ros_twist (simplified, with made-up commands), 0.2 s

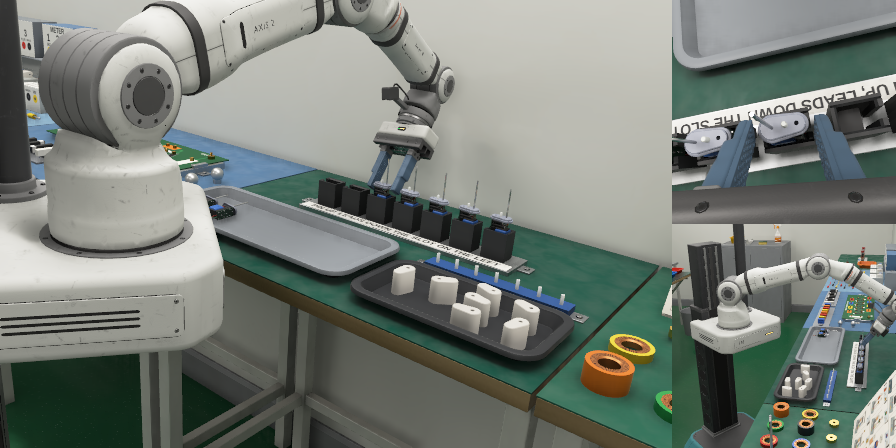R 517 371 877, -48 -37 -80, -50 86 -10, 46. Base. Camera 97 -739 1212, 27 90 -33, 96 -26 7

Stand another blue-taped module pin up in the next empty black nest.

twist: {linear: {x: -0.002, y: -0.003, z: 0.038}, angular: {x: 0.00, y: 0.00, z: 0.00}}
gripper: {position: 0.046}
cmd_vel: {linear: {x: 0.000, y: 0.000}, angular: {z: 0.00}}
